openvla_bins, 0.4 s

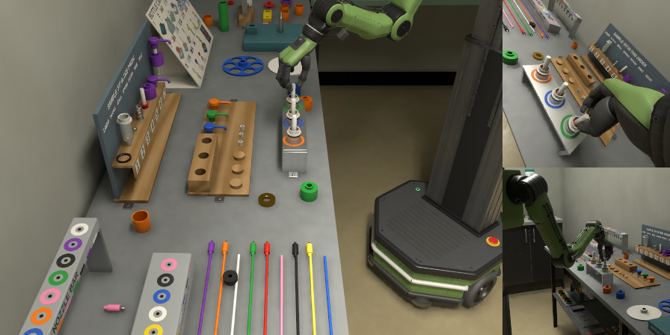R 123 -237 1428, 1 76 65, -90 29 -32, 18, tips 15 30 124, 24 63 125, 6 64 125, -10 40 65. Base. Camera 857, -3 -78 -62

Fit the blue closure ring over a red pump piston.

128 118 121 128 129 129 49 128 128 128 128 128 128 128 128 128 128 128 128 128 128 128
